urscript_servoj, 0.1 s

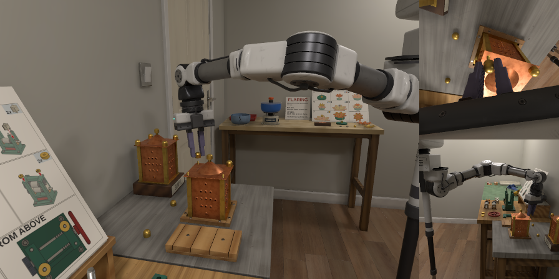R joints -46 106 97 86 -107 -91 -161, 787 40 965, -10 6 -99, -84 -54 5, 17. Torso joints 636. Base. Camera 557 794 1188, 24 -94 -23, -97 -24 -2
servoj([-0.7943, 1.8481, 1.6916, 1.4965, -1.8739, -1.5965, -2.8128])
rq_move(216)
set_torso([0.636])
set_base([0.000, 0.000, 0.0000])

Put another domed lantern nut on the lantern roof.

servoj([-0.7947, 1.8331, 1.7000, 1.5020, -1.8599, -1.5848, -2.8164])
rq_move(255)
set_base([0.000, 0.000, -0.0001])
